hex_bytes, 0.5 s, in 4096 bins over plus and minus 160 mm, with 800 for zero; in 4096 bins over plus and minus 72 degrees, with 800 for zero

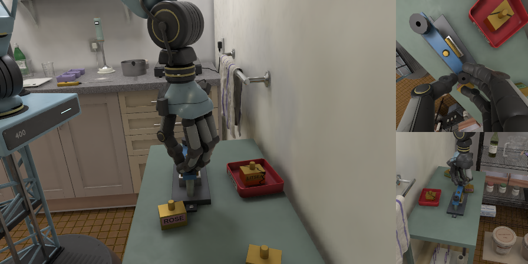R -40 292 554, 0 100 0, 81 0 -59, 25, tips 0 -21 175, 30 9 174, 0 27 179, -30 8 174. Camera 403, -2 38 92, 100 5 0

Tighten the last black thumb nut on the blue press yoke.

81B8098017FB7FBD91EF5800800800800800800800800800800800800
